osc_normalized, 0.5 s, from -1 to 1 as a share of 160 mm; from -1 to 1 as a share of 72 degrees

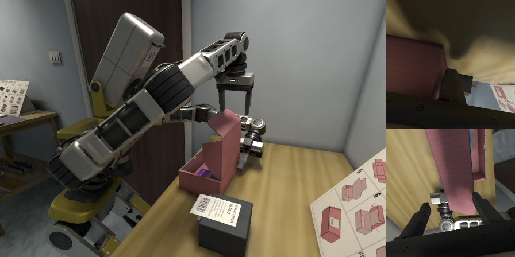R 444 67 271, 6 17 -98, -93 37 0, 76. L 485 81 35, -40 -73 -56, 88 -48 0, 0. Base. Camera 381 -592 436, -12 93 -34, 99 12 -1

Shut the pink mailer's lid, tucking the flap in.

[-0.116, 0.044, -0.320, 0.000, 0.000, 0.000, -0.38, 0.000, 0.000, 0.000, 0.000, 0.000, 0.000, 0.99, 0.000, 0.000, 0.000]
